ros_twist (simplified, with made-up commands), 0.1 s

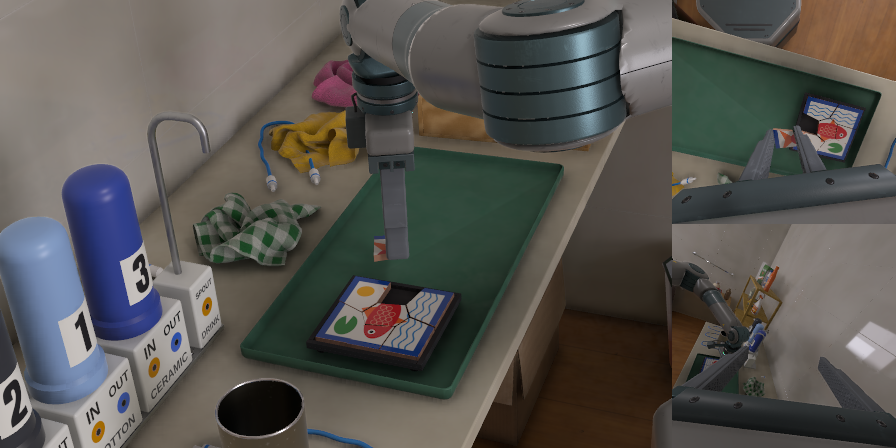R 544 -102 485, 67 72 -21, 73 -56 40, 128. L 601 189 64, 1 0 -100, -15 99 0, 36. Base. Camera 430 1235 739, 19 -83 -52, -98 -17 -9

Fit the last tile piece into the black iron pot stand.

right_twist: {linear: {x: 0.000, y: 0.003, z: 0.001}, angular: {x: 0.00, y: 0.00, z: 0.00}}
right_gripper: {position: 0.128}
left_twist: {linear: {x: -0.032, y: 0.123, z: -0.008}, angular: {x: -0.01, y: 0.01, z: -0.90}}
left_gripper: {position: 0.032}
cmd_vel: {linear: {x: 0.000, y: 0.000}, angular: {z: 0.00}}
